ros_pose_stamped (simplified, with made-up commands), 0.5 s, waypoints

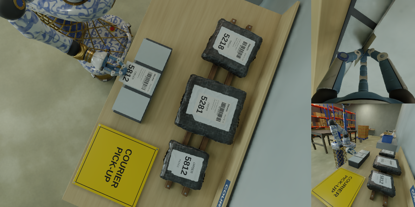R 421 -284 921, 99 -3 -17, 17 0 99, 0, tips 0 -6 146, 5 4 146, -5 4 146. Base. Camera 646 -496 1962, -3 12 -99, 93 36 1
pose: {position: {x: 0.4206, y: -0.2839, z: 0.9211}, orientation: {x: 0.547, y: 0.533, z: 0.450, w: 0.463}}
gripper: {position: 0.0000}
thumb: {thumb_x: 0.0000, thumb_y: -0.0056, thumb_z: 0.1460}
index: {index_x: 0.0049, index_y: 0.0043, index_z: 0.1458}
middle: {middle_x: -0.0049, middle_y: 0.0043, middle_z: 0.1456}
base: {forward: 0.0000, left: 0.0000, turn_left: 0.000}

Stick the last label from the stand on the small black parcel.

pose: {position: {x: 0.4346, y: -0.2846, z: 0.9665}, orientation: {x: 0.526, y: 0.512, z: 0.473, w: 0.487}}
gripper: {position: 0.0420}
thumb: {thumb_x: 0.0000, thumb_y: 0.0235, thumb_z: 0.1238}
index: {index_x: -0.0280, index_y: -0.0164, index_z: 0.1110}
middle: {middle_x: 0.0279, middle_y: -0.0159, middle_z: 0.1118}
